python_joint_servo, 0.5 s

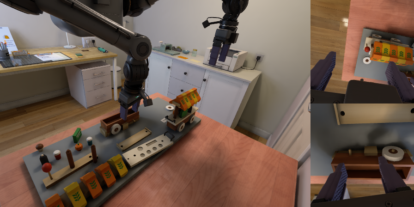R joints 93 22 -116 96 -65 14 -23, 418 -97 109, -23 7 -97, 10 -99 -10, 58. L joints 120 22 -129 71 -74 34 135, 603 238 331, 0 0 -100, 0 -100 0, 94. Torso joints 625. Base. Camera 839 -454 486, -54 67 -51, 74 66 9
right.servo_j([1.616, 0.386, -2.029, 1.681, -1.126, 0.238, -0.403])
right.gripper.move(0.058)
left.servo_j([2.088, 0.380, -2.248, 1.247, -1.284, 0.599, 2.361])
left.gripper.move(0.094)
torso.move(0.625)
base.move(0.000, 0.000, 0.000)

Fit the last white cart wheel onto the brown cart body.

right.servo_j([1.589, 0.313, -2.020, 1.910, -0.884, -0.316, -0.409])
left.servo_j([2.088, 0.381, -2.248, 1.250, -1.283, 0.597, 2.362])
